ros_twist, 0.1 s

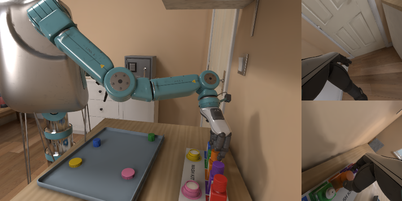R 486 -551 116, 0 0 -100, -29 -96 0, 19, tips 16 22 124, 15 66 125, 7 46 62. L 336 369 43, 0 0 -100, -100 0 0, 96, tips 15 12 123, 21 -106 124, 4 -106 125. Base. Camera 111 -915 419, 37 89 -28, 93 -38 2

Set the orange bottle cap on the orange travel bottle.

right_twist: {linear: {x: 0.003, y: 0.010, z: -0.002}, angular: {x: 0.03, y: -0.01, z: 1.82}}
right_gripper: {position: 0.024}
right_thumb: {thumb_x: -0.005, thumb_y: -0.019, thumb_z: 0.000}
right_index: {index_x: 0.000, index_y: 0.035, index_z: 0.000}
right_middle: {middle_x: 0.000, middle_y: -0.005, middle_z: 0.025}
left_twist: {linear: {x: 0.000, y: 0.000, z: 0.000}, angular: {x: 0.00, y: 0.00, z: 0.00}}
left_gripper: {position: 0.096}
left_thumb: {thumb_x: 0.000, thumb_y: 0.000, thumb_z: 0.000}
left_index: {index_x: 0.000, index_y: 0.000, index_z: 0.000}
left_middle: {middle_x: 0.000, middle_y: 0.000, middle_z: 0.000}
cmd_vel: {linear: {x: 0.000, y: 0.000}, angular: {z: 0.00}}
